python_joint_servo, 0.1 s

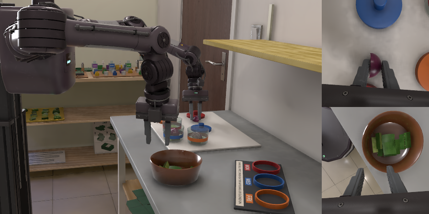R joints 113 67 -115 114 -75 13 57, 438 -272 135, 3 18 -98, 98 -18 0, 42. L joints 94 40 -124 57 -56 35 30, 604 326 30, 3 -31 -95, -100 -9 0, 23. Torso joints 700. Base. Camera 435 -1265 490, 1 97 -25, 100 0 2
right.servo_j([1.976, 1.177, -2.001, 1.986, -1.302, 0.222, 0.989])
right.gripper.move(0.042)
left.servo_j([1.647, 0.696, -2.161, 0.988, -0.970, 0.617, 0.520])
left.gripper.move(0.023)
torso.move(0.700)
base.move(0.000, 0.000, 0.000)

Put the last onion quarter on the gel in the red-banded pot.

right.servo_j([1.976, 1.179, -2.001, 1.987, -1.302, 0.221, 0.989])
left.servo_j([1.710, 0.733, -2.143, 1.090, -1.020, 0.586, 0.528])
left.gripper.move(0.021)
